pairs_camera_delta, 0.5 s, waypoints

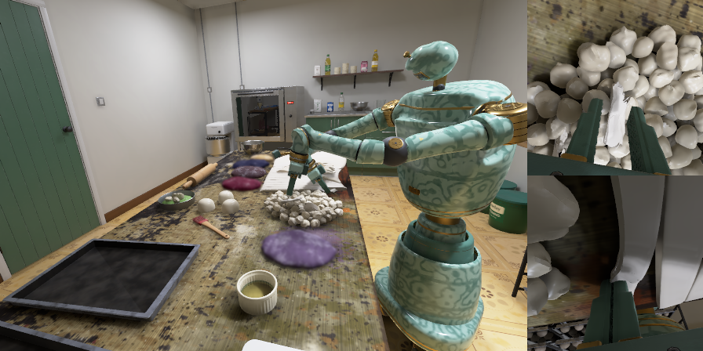R 284 65 1123, 61 77 16, 15 -32 94, 0. L 100 58 957, -20 93 33, 14 -30 94, 25. Base. Camera 445, -6 -95 -31

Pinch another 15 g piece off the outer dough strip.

R: position x=-2 y=-12 z=-3 rotation rx=-0.1 ry=+0.0 rz=+0.2 grip=+24 | L: position x=+107 y=-23 z=+24 rotation rx=+0.0 ry=-0.1 rz=+0.4 grip=+15 | base forward=+0 left=+0 turn_left=+0.0
